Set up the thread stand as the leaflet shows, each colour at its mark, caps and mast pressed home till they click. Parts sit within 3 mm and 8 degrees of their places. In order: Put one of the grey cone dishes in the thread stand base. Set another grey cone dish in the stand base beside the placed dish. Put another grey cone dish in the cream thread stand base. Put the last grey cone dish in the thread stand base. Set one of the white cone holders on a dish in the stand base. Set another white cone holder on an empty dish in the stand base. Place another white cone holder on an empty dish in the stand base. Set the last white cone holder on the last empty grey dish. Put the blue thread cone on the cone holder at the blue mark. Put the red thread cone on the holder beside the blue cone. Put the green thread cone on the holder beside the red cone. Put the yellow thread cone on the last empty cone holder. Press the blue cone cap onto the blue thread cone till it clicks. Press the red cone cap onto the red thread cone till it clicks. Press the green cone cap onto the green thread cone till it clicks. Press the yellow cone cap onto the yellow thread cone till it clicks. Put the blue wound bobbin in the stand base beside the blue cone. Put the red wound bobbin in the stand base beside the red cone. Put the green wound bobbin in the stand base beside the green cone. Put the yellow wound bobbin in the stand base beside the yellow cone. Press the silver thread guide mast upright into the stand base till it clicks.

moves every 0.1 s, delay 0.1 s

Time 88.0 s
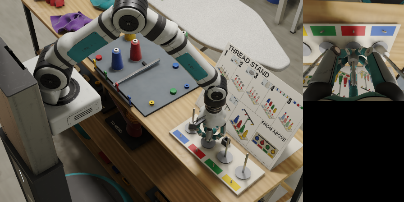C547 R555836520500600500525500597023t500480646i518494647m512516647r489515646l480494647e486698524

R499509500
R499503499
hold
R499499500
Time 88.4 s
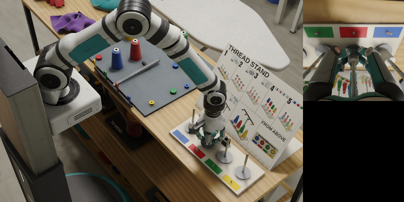C547 R555839520500600500525500597023t500480646i518494647m512516647r489515646l480494647e488699524

hold
Rt500508496i488503494m492490494r507490494l513505493
Rt500503499i496501498m497496498r502497498l504502498
Rt500499500i501500500m500501500r500501500l499500500
hold
Rm500501500r499500500
Rt500499500i500500499m500500499r499500500l499500500
Rt500497499i502499499m502502499r498502499l497499499
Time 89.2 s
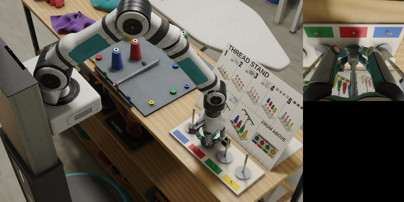C547 R555839520500600500525500597027t500478647i520494647m513518648r487517647l478493647e488699524

Rt500494499i507497499m504505499r496505499l495498499
Rt500495500i506497500r497505500
Rt500498500i504498500m502503500l498499500
hold
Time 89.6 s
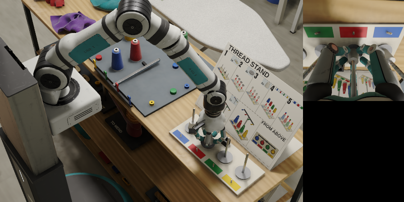C547 R555839520500600500525500597038t500473646i526491646m516522647r484522647l474491646e488699524

hold
R499491500t500497500i503499500m502502500r498502500l498499500
R499480500t500497501
R499465500r499502500
R498453501
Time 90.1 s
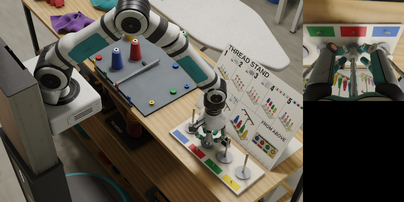C547 R555835520500600500525500597042t500471646i528491646m517523647r483523647l473491646e486697524

R497448506l499500500
R495450514
R492462527500501500500
R489475538
